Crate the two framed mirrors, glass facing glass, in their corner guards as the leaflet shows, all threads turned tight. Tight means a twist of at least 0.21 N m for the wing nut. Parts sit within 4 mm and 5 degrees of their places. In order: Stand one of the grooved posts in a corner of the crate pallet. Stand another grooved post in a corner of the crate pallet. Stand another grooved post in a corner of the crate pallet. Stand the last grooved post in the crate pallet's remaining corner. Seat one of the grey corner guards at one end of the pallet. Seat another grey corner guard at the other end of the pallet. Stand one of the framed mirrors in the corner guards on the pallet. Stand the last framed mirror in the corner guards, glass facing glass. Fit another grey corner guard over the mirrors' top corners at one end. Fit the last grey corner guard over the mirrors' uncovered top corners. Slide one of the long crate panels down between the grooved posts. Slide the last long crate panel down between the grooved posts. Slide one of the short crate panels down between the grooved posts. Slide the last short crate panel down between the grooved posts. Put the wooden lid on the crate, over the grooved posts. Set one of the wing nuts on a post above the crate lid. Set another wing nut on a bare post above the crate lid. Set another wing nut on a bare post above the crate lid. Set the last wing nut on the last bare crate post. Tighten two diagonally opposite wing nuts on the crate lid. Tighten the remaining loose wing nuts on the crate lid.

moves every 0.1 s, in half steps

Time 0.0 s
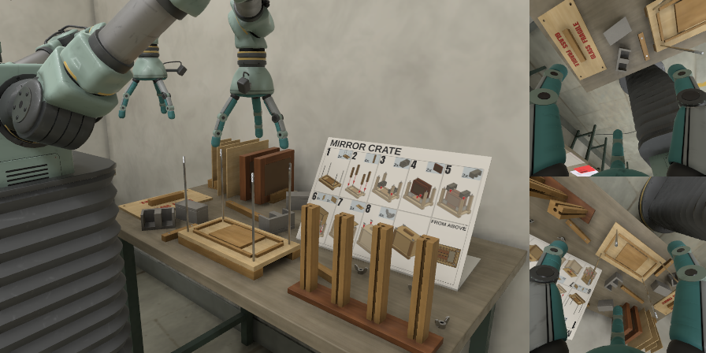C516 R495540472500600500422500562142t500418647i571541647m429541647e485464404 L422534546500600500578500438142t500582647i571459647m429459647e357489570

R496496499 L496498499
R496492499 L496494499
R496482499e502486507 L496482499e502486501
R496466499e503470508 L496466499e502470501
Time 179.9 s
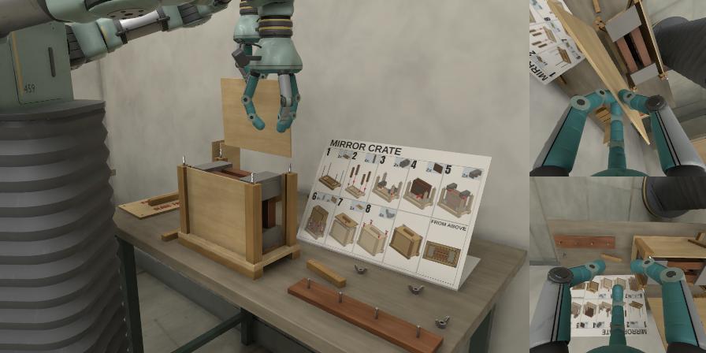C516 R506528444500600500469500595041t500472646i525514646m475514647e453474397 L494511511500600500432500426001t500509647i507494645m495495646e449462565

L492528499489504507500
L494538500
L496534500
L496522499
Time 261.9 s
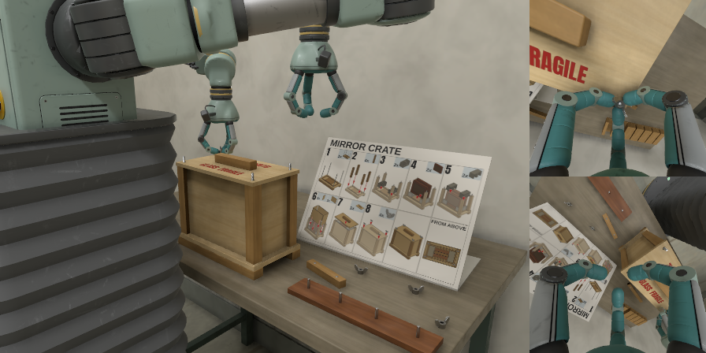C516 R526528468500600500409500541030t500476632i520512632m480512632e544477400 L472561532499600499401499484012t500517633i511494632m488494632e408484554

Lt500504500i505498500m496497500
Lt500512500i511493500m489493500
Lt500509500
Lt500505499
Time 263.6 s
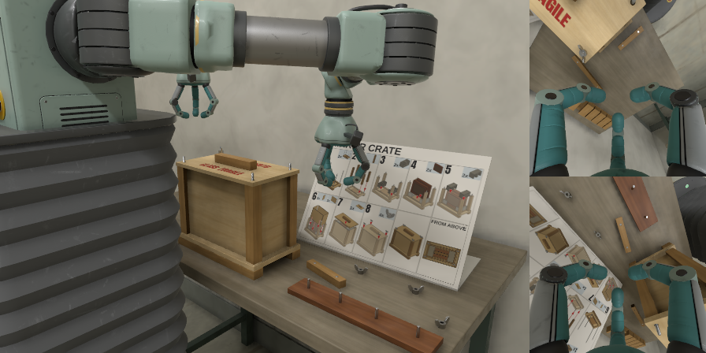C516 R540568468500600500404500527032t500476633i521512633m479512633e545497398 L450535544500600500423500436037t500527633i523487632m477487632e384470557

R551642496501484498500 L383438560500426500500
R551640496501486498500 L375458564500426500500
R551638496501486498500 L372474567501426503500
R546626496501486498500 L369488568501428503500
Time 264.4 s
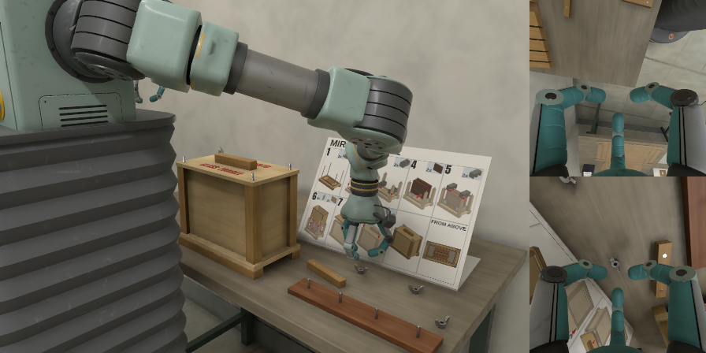C516 R555607467500600500401500513032t500476633i521512633m479512633e540519403 L408528567501600500498500400037t500527633i523487632m477487632e340474552

L439498530502468501500
R501500498500500500500 L466498515501482503500
hold
hold
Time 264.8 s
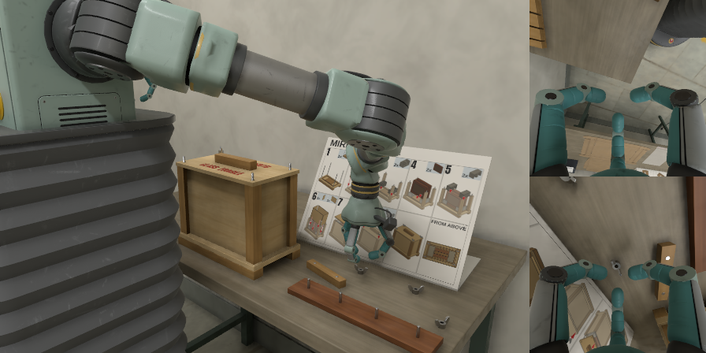C516 R555608467500600500401500512032t500476633i521512633m479512633e540520404 L402528570500600500509500400037t500527633i523487632m477487632e334477549

hold
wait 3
L500496496
R501496498
hold
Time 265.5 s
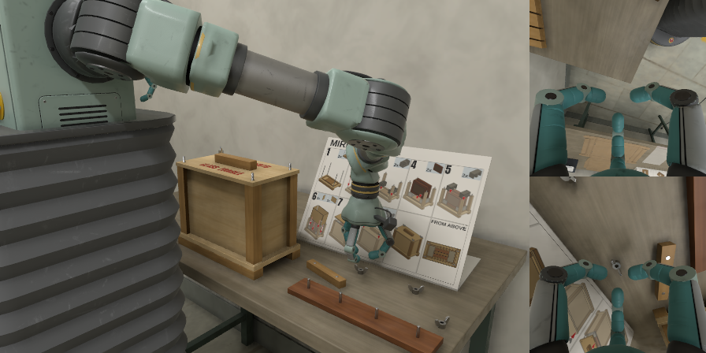C516 R555608467500600500401500513032t500476633i521512633m479512633e540520404 L402528570500600500509500400037t500527633i523487632m477487632e335477550

hold
R499498497
hold
L499496497
R499510497
R499532497
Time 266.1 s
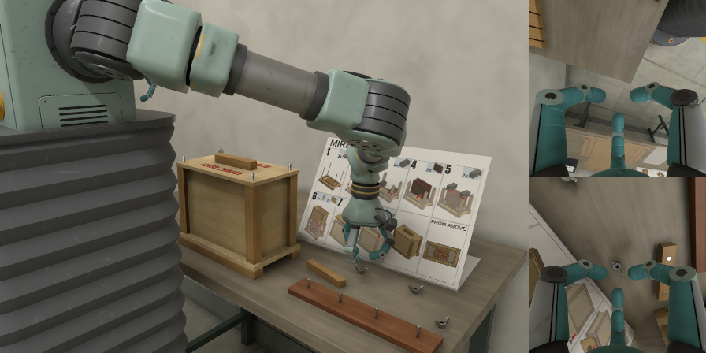C516 R556609467500600500401500513032t500476633i521512633m479512633e540520404 L402528570500600500509500400037t500527633i523487632m477487632e335476550

R499548497
R499552497
R499538497
R499520497
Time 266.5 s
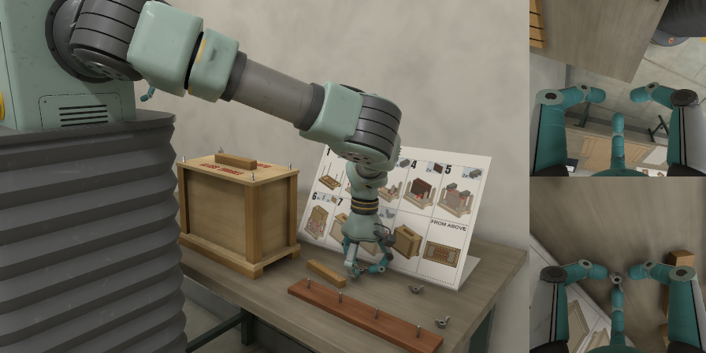C516 R555618467499600500401500513032t500476633i521512633m479512633e538526407 L402528570500600500509500400037t500527633i523487632m477487632e335476550

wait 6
R501500498
Rm499501500
hold
hold
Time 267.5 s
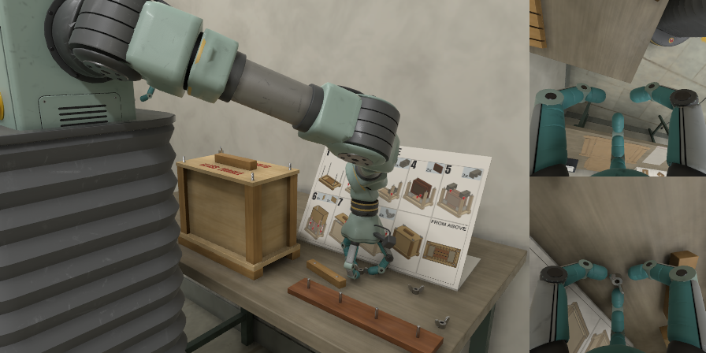C516 R556618467500600500401500513032t500476633i521512633m479512632e538526407 L402528570500600500509500400037t500527633i523487632m477487632e335476550

Rt500505500i496498500m504498500
hold
Ri496498500
R499500497t500503500i496498500m504497500
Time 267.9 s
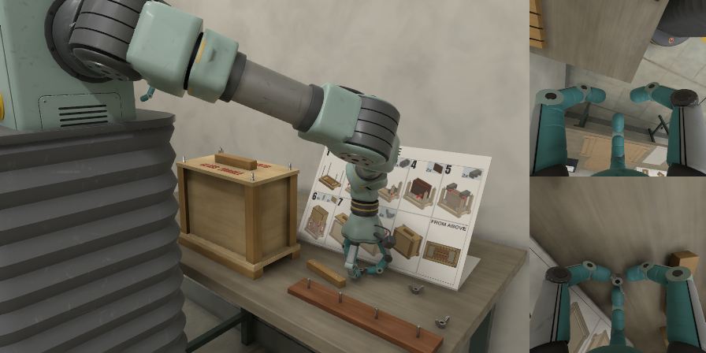C516 R556618467500600500401500513024t500481632i517510632m482510632e538526407 L402528570500600500509500400037t500527633i523487632m477487632e335476550

Rt500503500i496498500m504498500
Rt500503500i496498500m504498500
Rt500503500i496498500m504498500
Rt500504500i496498500m504498500
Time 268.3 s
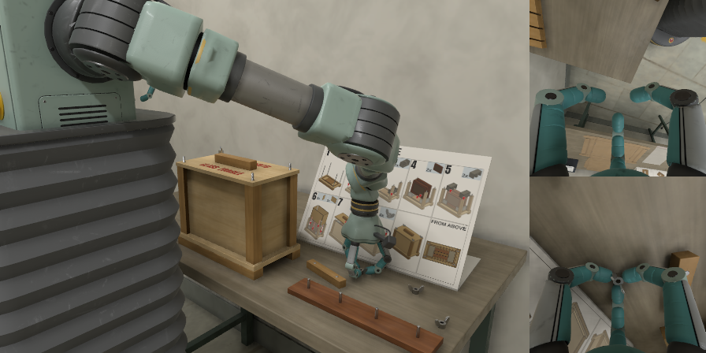C516 R556618467500600500401500513015t500484632i513508632m487508632e538526407 L402528570500600500509500400037t500527633i523487632m477487632e335476550

Ri496498500m504498500
R499500497t500504500i501500500m499500500
Rt500504500
Rt500505500m499501500
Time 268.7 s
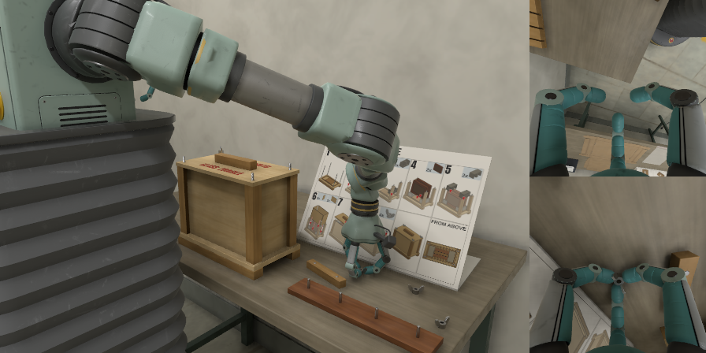C516 R556618467500600500401500513013t500488633i513508632m487507632e538526407 L402528570500600500509500400037t500527633i523487632m477487632e335476550

Rt500500499i498498499m503499499
Rt500500499i494496497m506497497
R497488497500498500500m506497497
R496466499500494500500t500501499e509476499
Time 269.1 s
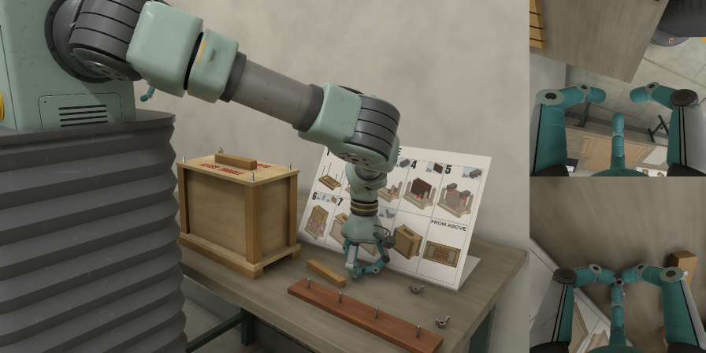C516 R555618467500600500401500512010t500488632i513506632m488506632e538526407 L402528570500600500509500400037t500527633i523487632m477487632e335476550

R488438504500478500500i494499498m505499498e516458497
R472416511500452500500t500502499e520444499
R456402515500426500500e520436499
R444390519500408500500e519426501
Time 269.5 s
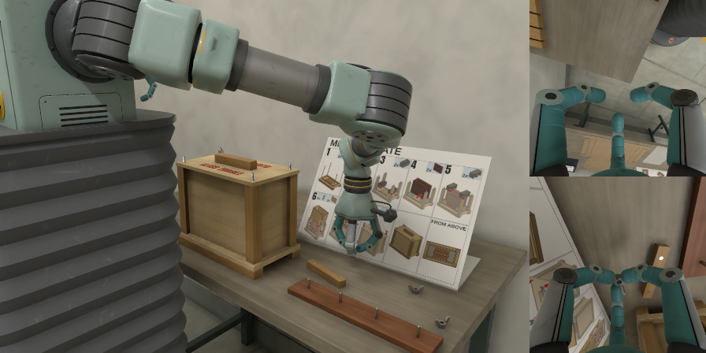C516 R551603469500600500402500481010t500488632i512507633m488506632e541517405 L402528570500600500509500400037t500527633i523487632m477487632e335476550

R438382522500398500500e517420506
R438380523500394500500t500501499e513416516
R438380522499394502500
R438380523499394502500i494498496
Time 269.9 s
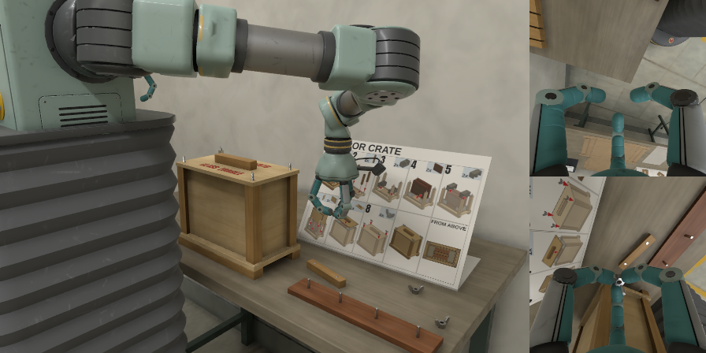C516 R540582474500600500433501426010t500488632i512507633m488506632e544502406 L402528570500600500509500400037t500527633i523487632m477487632e335477550

R438380522499394502500
R438378523500394500500m506500497
R434382522500392500500i495499497
R431388525500392500500
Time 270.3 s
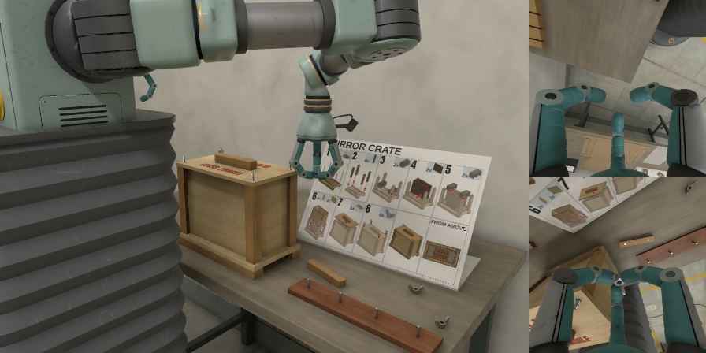C516 R528562478500600501493501400010t500488632i512507632m488506632e543487410 L402528570500600500509500400037t500527633i523487632m477487632e335476550

R425404527497392501500t500501500
R418420531497394501500
R406440535499394502500
R395458539500394500500
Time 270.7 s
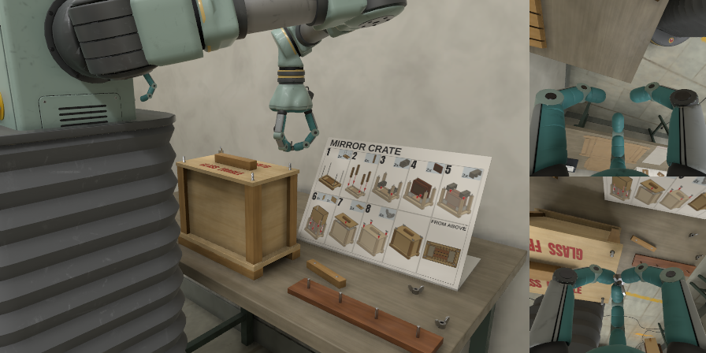C516 R513548484500600500555500416010t500488632i512507632m488506632e540475419 L402528570500600500509500400037t500527633i523487632m477487632e335476550

R385476544500394500500
R380490546500394500500
R375498547499394502500i494499497
R375504547501392503500
